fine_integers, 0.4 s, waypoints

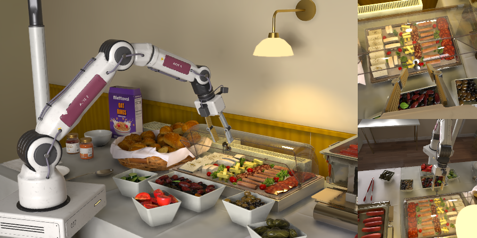R 498 528 225, 27 28 -92, 88 -46 11, 60. Camera 861 -1332 732, -27 94 -22, 96 27 -2
49819,52798,22531,-25405,-15676,-5800,6045

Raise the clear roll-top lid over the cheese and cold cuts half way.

46626,47943,27331,-25531,-15768,-5466,6040
